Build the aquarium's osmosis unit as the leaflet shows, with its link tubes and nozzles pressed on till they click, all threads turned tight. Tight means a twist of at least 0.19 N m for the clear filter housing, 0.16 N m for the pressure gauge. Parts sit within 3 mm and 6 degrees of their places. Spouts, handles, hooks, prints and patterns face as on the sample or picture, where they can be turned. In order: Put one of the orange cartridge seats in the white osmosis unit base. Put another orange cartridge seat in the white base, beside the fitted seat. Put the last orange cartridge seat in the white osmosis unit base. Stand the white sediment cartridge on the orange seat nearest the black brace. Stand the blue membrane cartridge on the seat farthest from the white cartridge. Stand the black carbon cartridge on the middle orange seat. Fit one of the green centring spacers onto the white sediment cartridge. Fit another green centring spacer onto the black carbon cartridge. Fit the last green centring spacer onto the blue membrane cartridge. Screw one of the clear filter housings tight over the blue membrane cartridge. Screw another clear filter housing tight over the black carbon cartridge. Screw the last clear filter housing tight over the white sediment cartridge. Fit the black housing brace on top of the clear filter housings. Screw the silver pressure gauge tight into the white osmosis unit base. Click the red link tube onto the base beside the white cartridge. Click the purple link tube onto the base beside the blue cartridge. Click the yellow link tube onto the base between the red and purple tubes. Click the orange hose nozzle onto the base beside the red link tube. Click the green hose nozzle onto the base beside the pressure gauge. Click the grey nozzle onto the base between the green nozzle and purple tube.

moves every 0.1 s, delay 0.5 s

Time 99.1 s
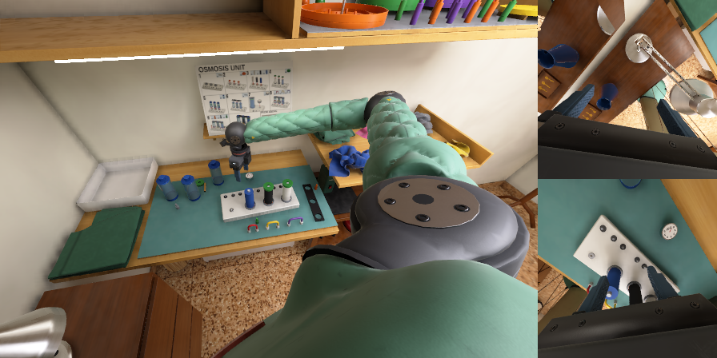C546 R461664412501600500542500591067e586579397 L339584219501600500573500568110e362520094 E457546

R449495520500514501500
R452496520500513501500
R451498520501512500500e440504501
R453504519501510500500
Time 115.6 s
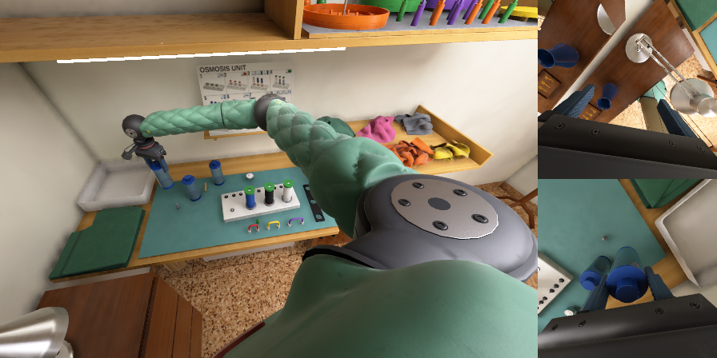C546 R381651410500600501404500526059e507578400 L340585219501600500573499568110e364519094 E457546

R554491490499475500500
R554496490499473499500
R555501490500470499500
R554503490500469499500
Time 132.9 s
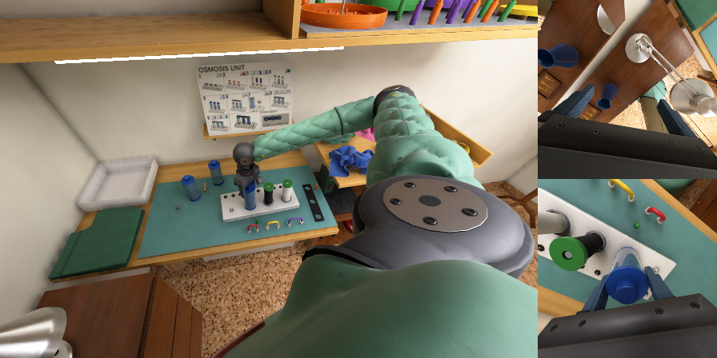C546 R477674392500600501427501432059e596575394 L339585219501600500573500568110e362520095 E457546

R500499498500556501500e499505500
R500499498500555502500
R500499498500555502500
R500499498500554501500
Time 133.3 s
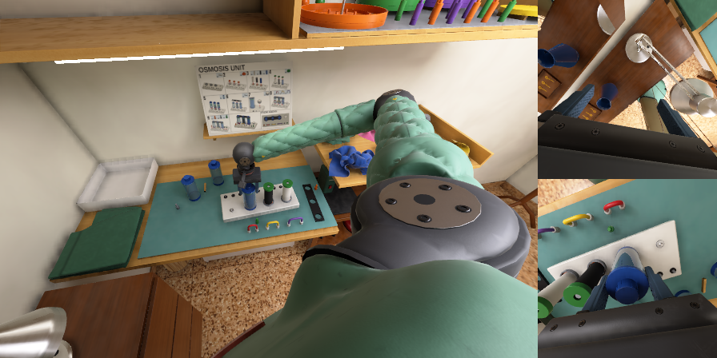C546 R477674392500600501400500507059e597577393 L339584219501600500573500568110e362520094 E457546

R500499499500556501500e498505500
R500499499501556501500
R500499499501555501500
R500499499501554501500
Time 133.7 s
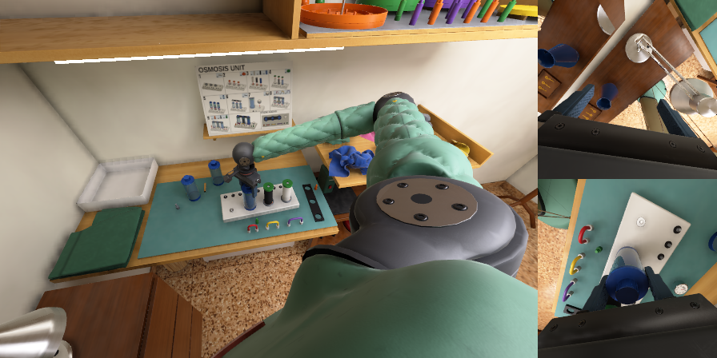C546 R477674392500600500437500578059e597579392 L339585219501600500573500568110e362520095 E457546

R500499499501556501500e497505500
R500499499501555500500
R500499499500555500500
R501499499500555500500
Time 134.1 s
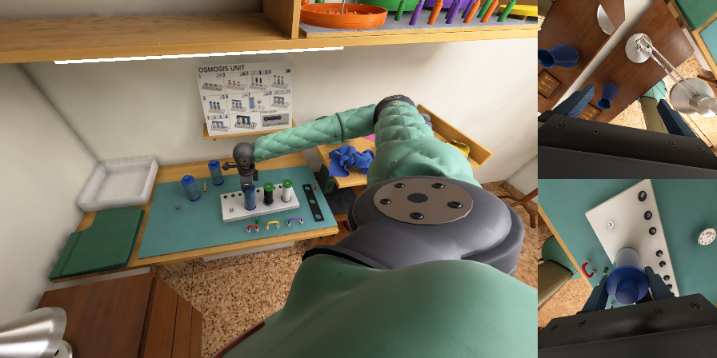C546 R477674392500600500513500599059e598581392 L339584219501600500573500568110e361520095 E457546

R501499499500556500500e497506500
R501499499500555500500
R501499499500554501500
R501499499500555501500
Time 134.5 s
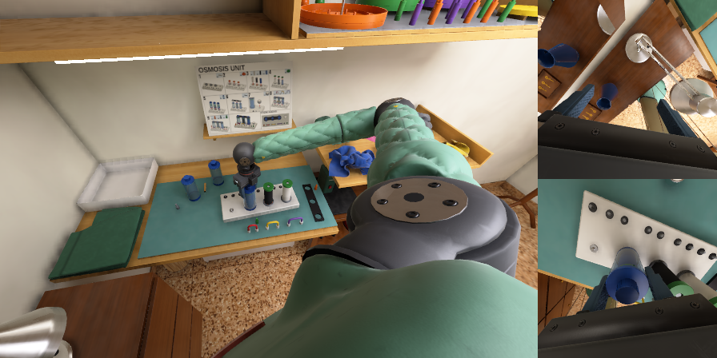C546 R477674392500600500587500550059e598583391 L339585219501600500573500568110e361520095 E457546

R501499499500555501500e497507499
R501499499500556501500
R501499499500550501500
R501499499500532501500
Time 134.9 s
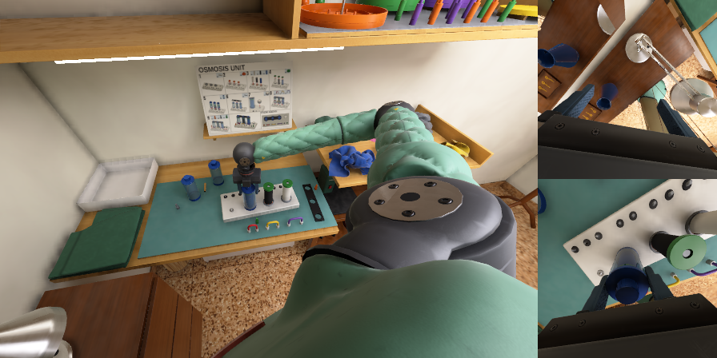C546 R477674392500600500598500479059e599585390 L339584219501600500573500568110e362520095 E457546

Re496500502
R501499499500502501500
hold
hold
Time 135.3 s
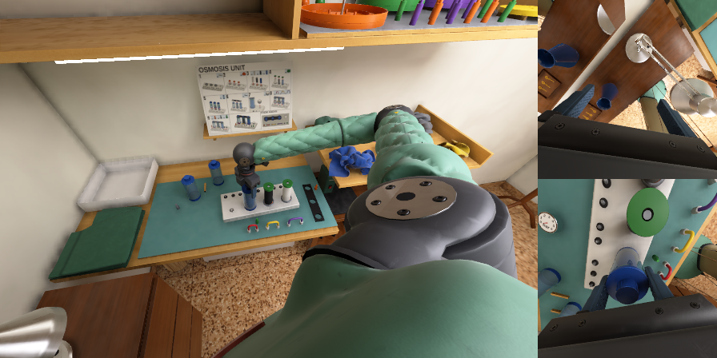C546 R477675392500600500553500415059e600588389 L339585219501600500573500568110e362520095 E457546

R501499499500498500510
R501499499500493500508
R501499499500476500500
R501499499501459500500
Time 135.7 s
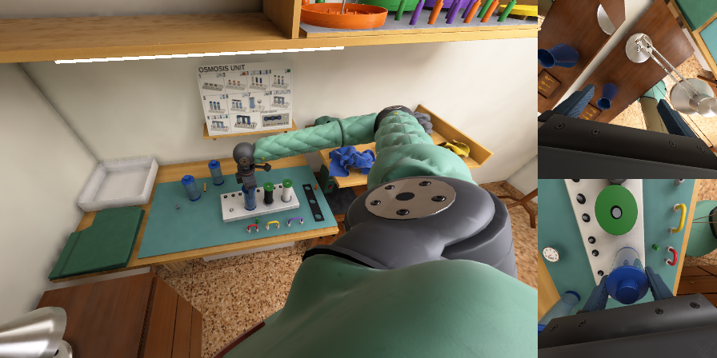C546 R477674392500600500535500406059e600587389 L339584219501600500573500568110e362520095 E457546

R501498500501452500500
R501499500500452500500
R501499500500451500500e495494504
R501499500500451500500
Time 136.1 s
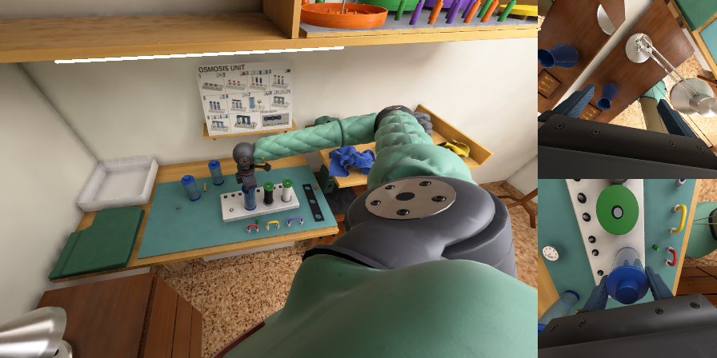C546 R477674392500600500543500410067e599587390 L339584219501600500573500568110e362520095 E457546

R501498499500450500500
R501499499500451500500
R501499500500452500500
R501499500500450500500
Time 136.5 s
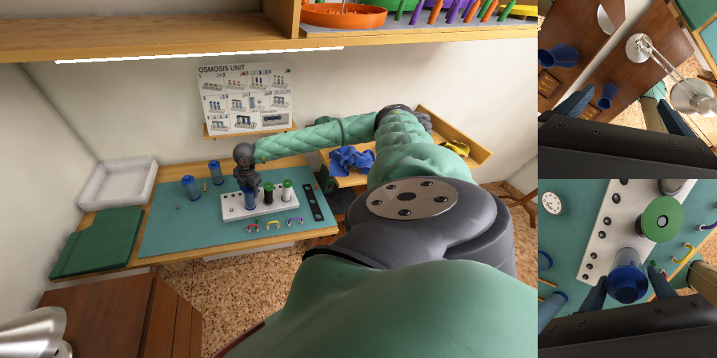C546 R477675392500600501591500459067e599585390 L339584219501600500573499568110e361520095 E457546

R501499500500451500500e494495504
R501499499501451500500
R501498499501452500500
R502499499500451500500
